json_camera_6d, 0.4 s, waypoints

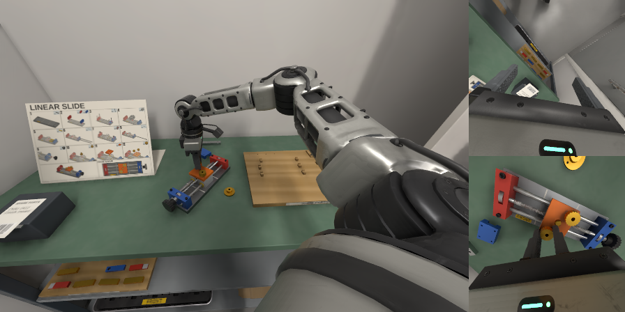R -134 28 579, 0 81 59, 10 58 -81, 23. L -450 109 94, 0 81 59, -73 40 -55, 110. Base. Head -43 36. Camera 444, 0 -81 -59
{"right": {"position": [-0.134, 0.028, 0.579], "rotation": [0.995, -0.055, 0.078, 0.096, 0.583, -0.807], "gripper": 0.023}, "left": {"position": [-0.450, 0.109, 0.094], "rotation": [0.682, 0.430, -0.592, -0.731, 0.400, -0.552], "gripper": 0.110}, "base": [0.000, 0.000, 0.000], "head": [-0.749, 0.628]}

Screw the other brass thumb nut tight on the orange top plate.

{"right": {"position": [-0.134, 0.028, 0.580], "rotation": [0.995, -0.055, 0.079, 0.096, 0.582, -0.808], "gripper": 0.033}, "left": {"position": [-0.451, 0.109, 0.095], "rotation": [0.682, 0.430, -0.592, -0.731, 0.401, -0.552], "gripper": 0.110}, "base": [0.000, 0.000, 0.000], "head": [-0.749, 0.628]}
